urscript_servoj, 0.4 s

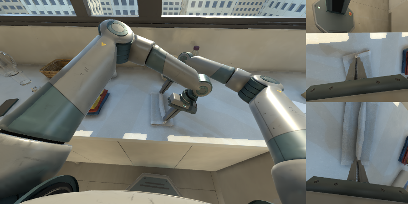R joints 81 23 -82 79 99 -73 48, 680 -2 34, -6 44 -89, -8 89 45, 5. L joints 104 -6 -112 98 109 -90 103, 457 -35 36, -6 44 -90, -8 89 45, 5. Torso joints 667. Base. Head 6 48. Camera 136 6 521, 67 7 -74, 10 -99 0
servoj([1.4198, 0.3954, -1.4304, 1.3808, 1.7323, -1.2803, 0.8359]) # right
rq_move(246) # right
servoj([1.8228, -0.1115, -1.9595, 1.7104, 1.9051, -1.5780, 1.7945]) # left
rq_move(246) # left
set_torso([0.667])
set_base([0.000, 0.000, 0.0000])
set_head([0.1002, 0.8292])

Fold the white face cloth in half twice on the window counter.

servoj([1.3956, 0.4154, -1.4174, 1.3804, 1.7415, -1.2640, 0.8062]) # right
servoj([1.8041, -0.1433, -1.9734, 1.6689, 1.9056, -1.5924, 1.7866]) # left
rq_move(245) # left
set_base([0.000, 0.000, -0.0001])
